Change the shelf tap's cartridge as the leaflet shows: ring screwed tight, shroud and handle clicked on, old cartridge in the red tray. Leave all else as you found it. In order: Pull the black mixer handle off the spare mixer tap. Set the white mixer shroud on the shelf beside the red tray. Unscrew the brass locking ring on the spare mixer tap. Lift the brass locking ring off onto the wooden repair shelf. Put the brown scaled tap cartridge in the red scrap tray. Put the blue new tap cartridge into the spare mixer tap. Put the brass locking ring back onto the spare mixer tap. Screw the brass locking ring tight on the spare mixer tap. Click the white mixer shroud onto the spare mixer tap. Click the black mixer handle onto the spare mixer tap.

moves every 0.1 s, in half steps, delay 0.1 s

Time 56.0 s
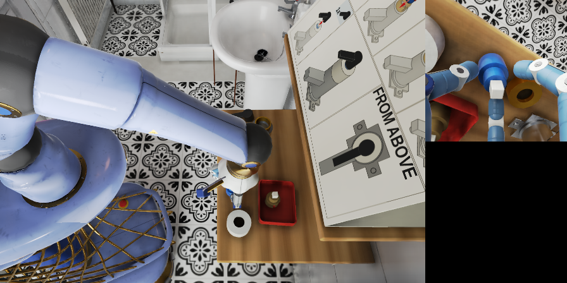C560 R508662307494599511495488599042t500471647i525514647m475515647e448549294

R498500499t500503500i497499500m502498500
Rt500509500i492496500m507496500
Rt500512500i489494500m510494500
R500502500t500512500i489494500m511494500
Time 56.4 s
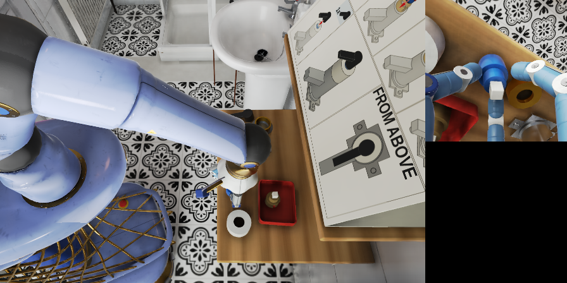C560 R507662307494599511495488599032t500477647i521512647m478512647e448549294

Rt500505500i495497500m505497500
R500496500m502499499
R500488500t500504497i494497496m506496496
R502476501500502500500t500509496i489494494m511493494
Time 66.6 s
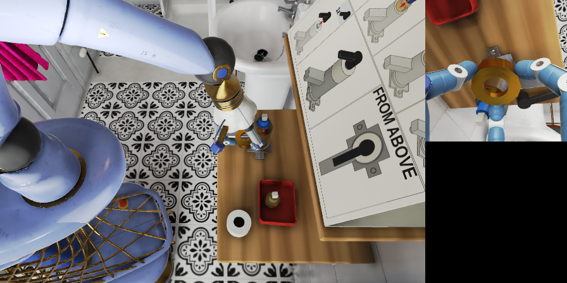C560 R516638330531595501440519578044t500470646i526515646m474515646e431537307

R558488561493464525500
R543514546497472527500
R524528526498484519500
R509536509
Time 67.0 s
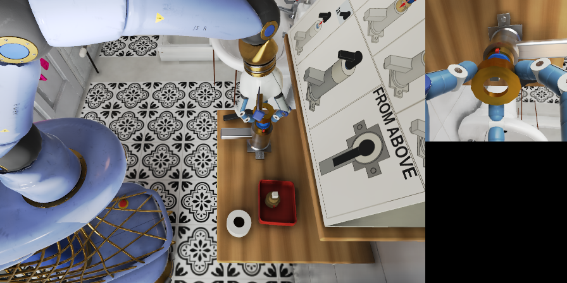C560 R526633343515599501420512558044t500470646i526515646m474515646e447546308

R500532500501500503500
R498526499
R501516498
R500504500
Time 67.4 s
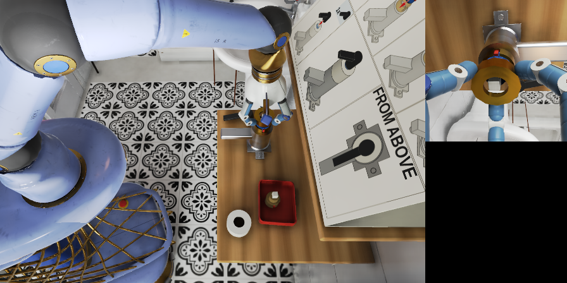C560 R527640344511599501418508557044t500470646i526515646m474515646e452550309

hold
hold
R500500500
R501502498501500503500i482491493m517488492
R501506498
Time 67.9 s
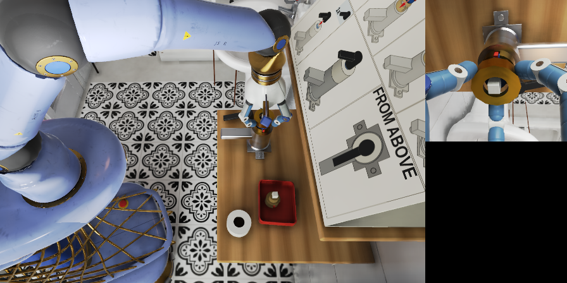C560 R527641344511599502418508557044t500470646i526515646m474515646e452551309

R500512500500496500500
R500514500497474503500
R502512501493450506500
R503510499495440506500
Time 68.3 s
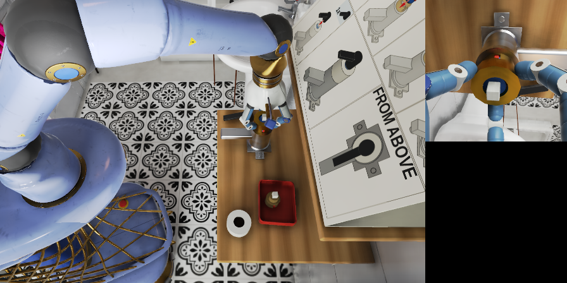C560 R527644344508600501411507545044t500470646i526515646m473515646e454552308

R500508500495442506500
R500506500496464505500
hold
hold
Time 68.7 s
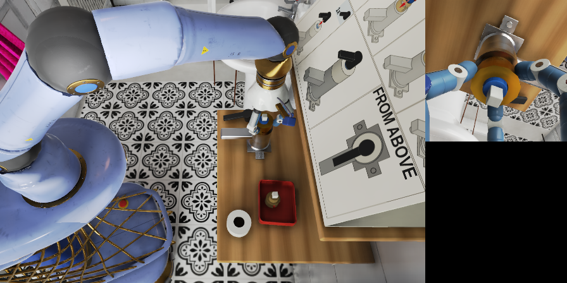C560 R527645344504600500401504513044t500470646i525515646m473514646e458556307

R500498500501516498500
R500498500501536498500t500514495i484490493m518490493
R500500500503566499500
R500500500504594500500
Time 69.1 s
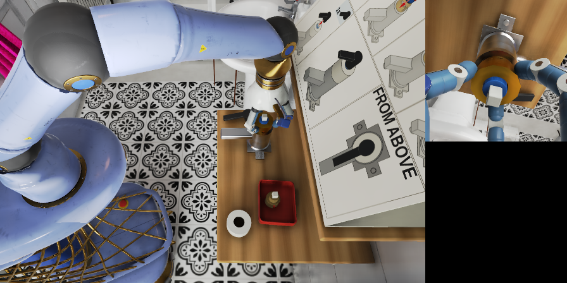C560 R527645344505600500405504532044t500470646i526514646m474515646e457555307

R500500500504608500500
R502498501504610502500i482492493m517488493
R502498501504610500500
R500500500503608499500
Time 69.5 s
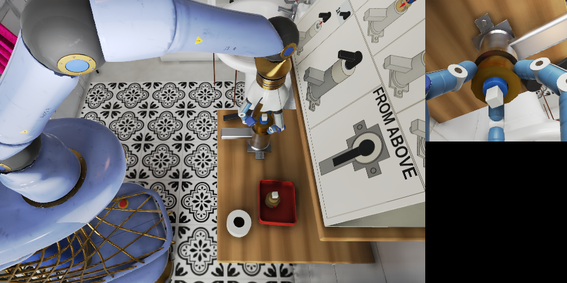C560 R527645344504600500457501590044t500470646i526514646m474515646e456554312

R500500500503608499500
R502498501504608500500
R501498498504608500500
R501500498504608500500
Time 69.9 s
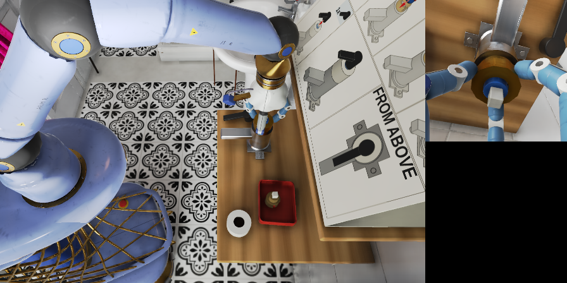C560 R527645344504600500537498593044t500470646i526515646m474515646e454553318

R500498500503610497500
R500498500503610497500
R501498498504608500500
R501498498504608500500
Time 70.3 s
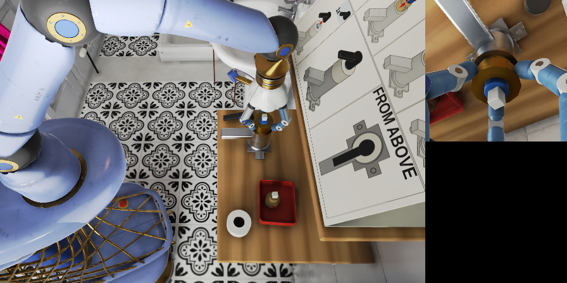C560 R527645344504600500593496536044t500470646i526515646m474515646e452552323

R501500498505610498500
R500498500505610498500
R500498500503610497500
R500498500503608497500
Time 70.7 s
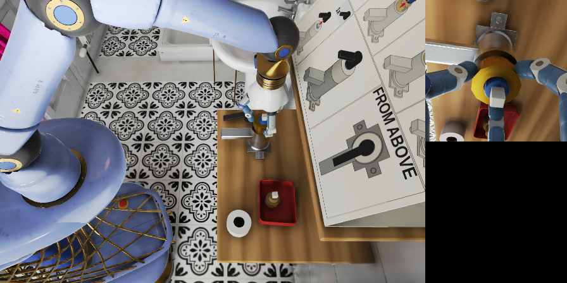C560 R527645344504600500589497455044t500470646i526515646m474515646e451552328

R500498500505608498500
R501498498505610498500
R501498498503610499500
R500498500503608499500
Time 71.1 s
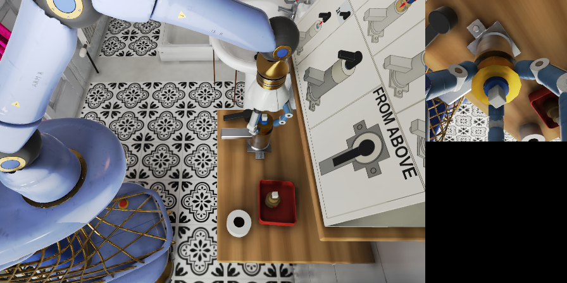C560 R527646344504600500527499404044t500470646i526515646m474515646e450553334

R500498500503608497500
R500498500503608497500
R500498500503610497500
R500498500503602497500
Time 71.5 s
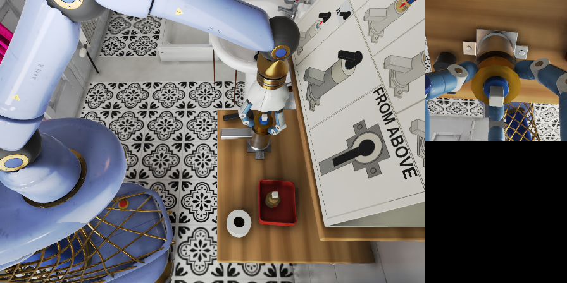C560 R527646344504600500448502415044t500470646i526515646m474515646e449555339

R500498500503562499500
R500498500501522498500i481491491
hold
hold
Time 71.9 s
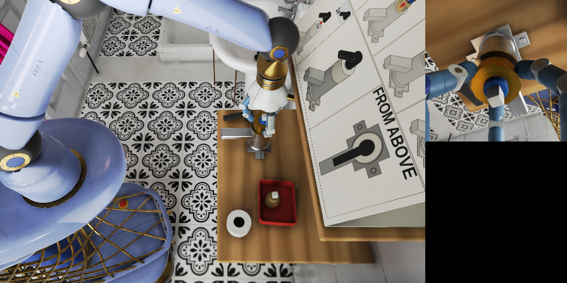C560 R527646344504600501419504441044t500470646i526515646m474515646e449556342

R500498500498498499500t500510497i485494494m513491495
R500498500498496499500t500503499i495498499m505497499
R500498500500492500500t500499500i501500500m500501500
R500498500500490500500t500499500i501500500m499501500
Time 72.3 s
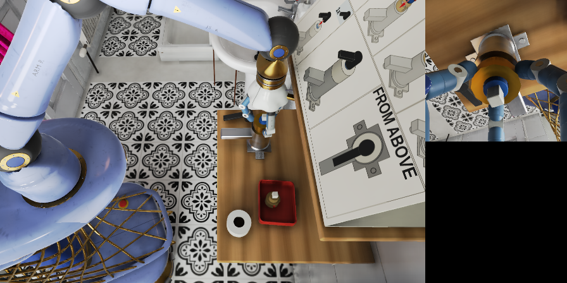C560 R527646344504600500421503439046t500469646i526515647m473516646e448556342

R500500500498482499500t500499500i502501500m499501500
R500500500498466499500t500498500i502501500m499501500
R500500500497436501500t500496500i503501500m498502500
R500500500496408500500t500497500
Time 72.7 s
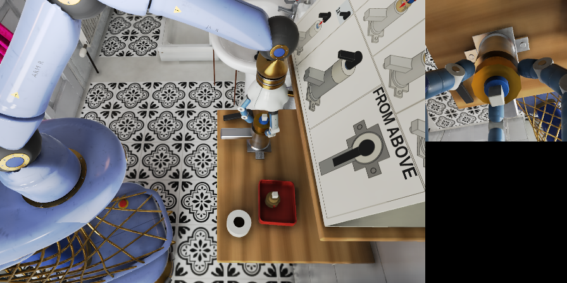C560 R527645344504600500436503424051t500467646i529517647m471517647e449555341

R500500500496394500500i503501500m498501500
R498500499497392501500t500499500i502501500m498501500
R501500498497392501500
R501500498496392500500t500499500m499500500
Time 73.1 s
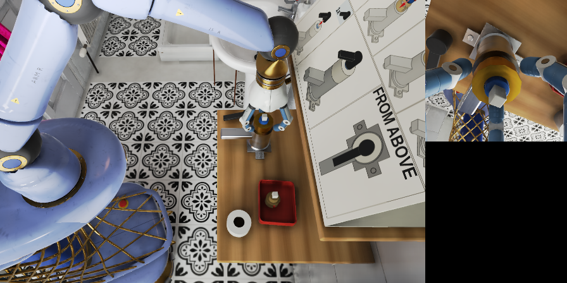C560 R527646344504600500509500400056t500464646i532518647m469518647e449554336

R500500500496392500500
R500500500495392502500
R500500500495392502500
R500500500497392501500
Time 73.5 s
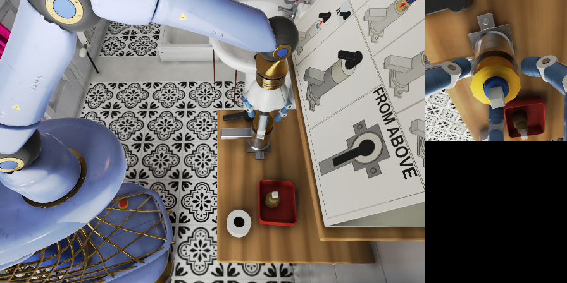C560 R527646344505600499579496439057t500463646i532518647m468518647e451553331

R498500499497392501500
R500500500495392502500
R500500500495392502500
R500500500497392501500
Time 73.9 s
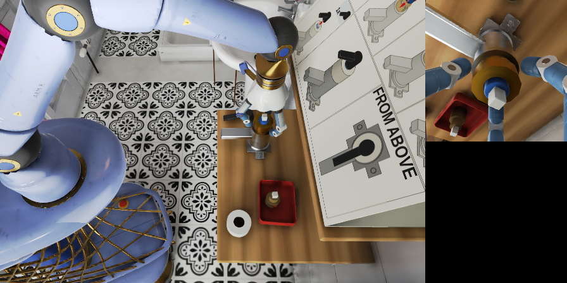C560 R527646344504600500599496516057t500463646i532518647m468518647e452552326

R500500500497392501500
R500500500496392500500
R500500500496392500500
R500500500495392502500
